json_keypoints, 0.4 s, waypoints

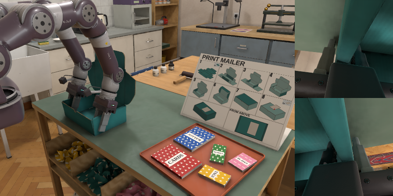R 399 -119 27, -42 0 -91, -2 -100 0, 33. L 401 110 27, -42 0 -91, -2 -100 1, 34. Base. Camera -44 -846 524, 64 65 -41, 70 -71 -2
{"right": {"points": [449.0, -119.6, 136.0, 399.0, -92.4, 27.1, 398.1, -145.6, 27.2]}, "left": {"points": [450.9, 110.3, 136.0, 400.1, 83.1, 27.3, 401.3, 136.7, 26.6]}, "base": [0.0, 0.0, 0.000]}

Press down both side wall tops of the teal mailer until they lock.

{"right": {"points": [448.5, -129.6, 135.5, 399.0, -104.6, 26.3, 398.2, -153.8, 26.4]}, "left": {"points": [451.6, 117.4, 132.6, 400.8, 93.3, 23.7, 402.0, 142.9, 23.5]}, "base": [0.1, 0.0, 0.000]}
